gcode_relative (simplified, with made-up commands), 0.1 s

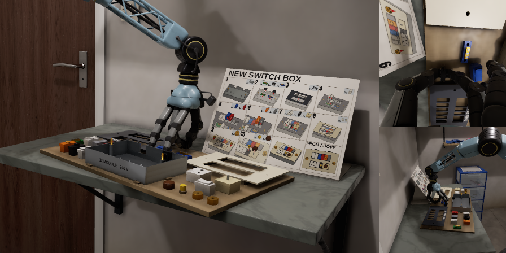R 839 -313 48, -4 1 -100, -97 22 4, 12, tips 0 -19 175, 30 106 171, 0 16 176, -30 106 170. Camera -355 -970 374, 86 46 -20, 48 -88 4

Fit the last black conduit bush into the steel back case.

G91 G1 X-13.7 Y5.6 Z11.2 A0.0 B0.0 C0.0 S0.0
M100 (index) 0.0 -2.0 0.3
M100 (ring) 0.0 -2.1 0.4
